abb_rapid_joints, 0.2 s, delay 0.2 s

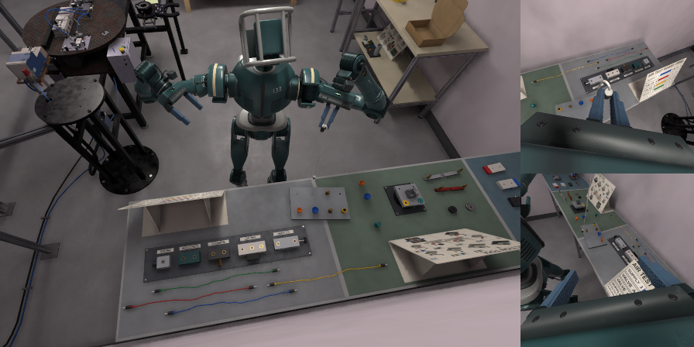R joints 62 79 -7 116 -49 87 -36, 330 -260 1362, 35 74 -58, 93 -19 32, 110. L joints 112 53 -48 107 97 -104 36, 412 218 1427, 65 -31 -70, -41 -91 1, 12. Torso joints 481. Base. Camera 984 2 2099, -48 0 -88, -4 100 3
T_ROB_R: MoveAbsJ [61.6,79.0,-7.4,115.9,-48.8,87.2,-35.6], vmax, fine, tool0;
T_ROB_R: g_MoveTo 110.0;
T_ROB_L: MoveAbsJ [111.6,52.7,-47.6,107.4,96.6,-103.9,35.7], vmax, fine, tool0;
T_ROB_L: g_MoveTo 12.2;
Set_torso [481.2];
Set_base [0.0,0.0,0.0];

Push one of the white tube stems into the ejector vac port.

T_ROB_R: MoveAbsJ [61.3,79.3,-7.1,116.0,-48.4,87.1,-35.7], vmax, fine, tool0;
T_ROB_L: MoveAbsJ [111.7,52.7,-47.5,107.5,96.7,-104.0,35.9], vmax, fine, tool0;
T_ROB_L: g_MoveTo 0.0;
Set_base [102.0,-27.2,-11.4];
